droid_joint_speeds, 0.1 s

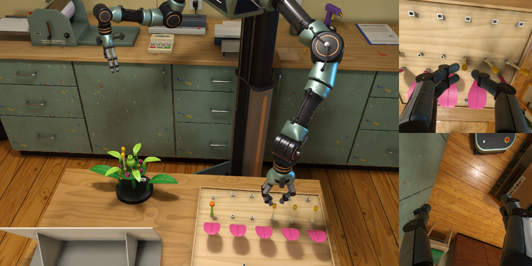R joints 13 16 93 16 -106 -89, 480 -329 244, 0 0 -100, 0 100 0, 126, tips 0 -75 146, 12 74 147, -12 74 147. L joints -38 63 72 78 -46 -52, 196 636 121, 0 0 -100, -87 49 0, 21, tips 0 19 146, 12 -19 147, -12 -19 147. Torso joints 945. Base. Camera 822 1311 1111, -35 -70 -62, -90 44 0

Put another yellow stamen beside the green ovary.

[0.00, 0.00, 0.00, 0.00, 0.00, 0.00, 0.00, 0.000, 0.000, 0.000, 0.000, 0.000, 0.000, 0.000, 0.000, 0.000, 0.01, -0.01, -0.01, -0.03, -0.01, 0.02, 0.83, 0.000, 0.000, 0.000, 0.000, 0.000, 0.000, 0.000, 0.000, 0.000, 0.000, 0.000, 0.000, 0.00]
